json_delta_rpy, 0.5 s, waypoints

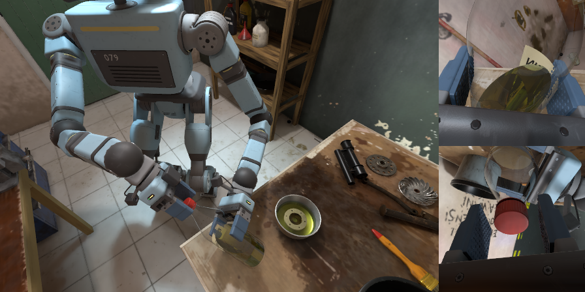R 598 308 1020, 15 69 -71, -92 -17 -36, 52. L 622 405 921, 98 -21 0, -15 -69 -71, 74. Camera 817 453 1485, -65 -15 -74, -15 99 -6

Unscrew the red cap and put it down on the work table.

{"right": {"position": {"x": -0.4, "y": 0.3, "z": -0.3}, "rotation": {"roll": 0.1, "pitch": -0.1, "yaw": 0.0}, "grip": 0.21}, "left": {"position": {"x": 0.1, "y": 0.2, "z": 0.9}, "rotation": {"roll": 0.2, "pitch": -0.1, "yaw": 0.0}, "grip": 0.76}}
